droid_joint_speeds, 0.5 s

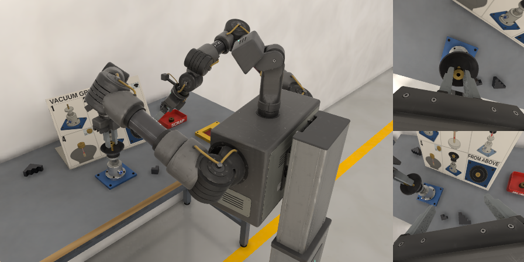R joints 116 22 -101 122 -69 -19 -11, 555 -85 219, 59 22 -78, 34 -94 -1, 110. L joints 114 6 -122 70 -70 33 150, 619 127 164, 0 0 -100, -5 -100 0, 22. Torso joints 710. Base. Camera -357 896 968, 51 -68 -53, -80 -60 0

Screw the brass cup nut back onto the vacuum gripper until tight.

[0.00, 0.00, 0.00, 0.00, 0.00, 0.00, 0.00, 0.00, -0.04, 0.01, 0.01, 0.01, 0.02, -0.05, 0.02, 0.88, 0.000, 0.000, 0.000, 0.000]
